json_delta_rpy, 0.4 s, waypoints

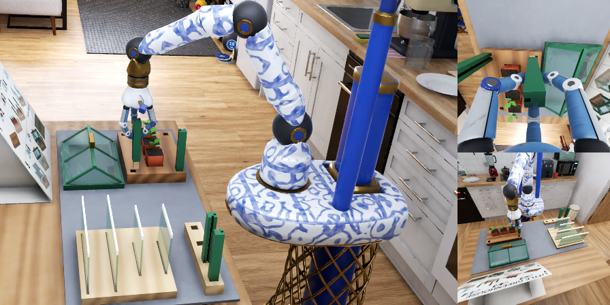R 473 -166 1038, -1 1 -100, 89 -45 -1, 11, tips 0 -20 145, 16 9 146, -2 1 144. Base. Camera 709 1489 1873, -27 -85 -46, -96 24 12

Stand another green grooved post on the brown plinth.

{"arm": {"position": {"x": 2.7, "y": -5.1, "z": -2.5}, "rotation": {"roll": -0.4, "pitch": -0.3, "yaw": -0.1}, "grip": 0.00, "thumb": {"thumb_x": 0.0, "thumb_y": 7.8, "thumb_z": -3.3}, "index": {"index_x": -8.1, "index_y": -10.0, "index_z": -5.1}, "middle": {"middle_x": 1.6, "middle_y": -0.8, "middle_z": -0.8}}, "base": {"forward": 0.0, "left": 0.1, "turn_left": 0.0}}
